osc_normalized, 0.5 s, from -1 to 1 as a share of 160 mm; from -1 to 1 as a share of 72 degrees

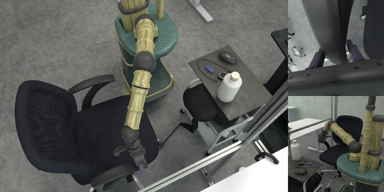R 716 -346 655, 48 -9 -87, -88 -9 -47, 55. Camera 976 -348 1813, -46 14 -88, 41 91 -7

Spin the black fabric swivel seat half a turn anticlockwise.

[-0.316, 0.545, 0.007, 0.000, -0.002, 0.259, 0.19]
